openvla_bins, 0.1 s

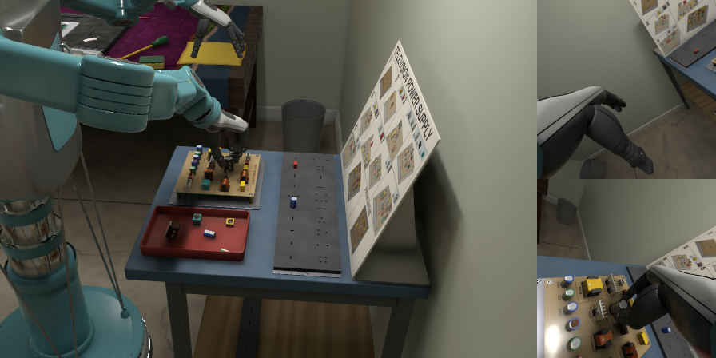R -85 -42 1128, -2 83 56, 82 -30 48, 8, tips 15 30 124, 15 62 125, 7 44 64. L -133 -325 1341, -2 83 56, -99 4 -10, 96, tips 15 12 123, 21 -106 124, 4 -106 125. Base. Camera 654, 2 -83 -56

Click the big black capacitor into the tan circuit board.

128 129 129 128 128 128 0 128 131 128 129 125 127 128 128 128 128 128 128 128 128 128 255 128 128 128 128 128 128 128 128 128 128 128 128
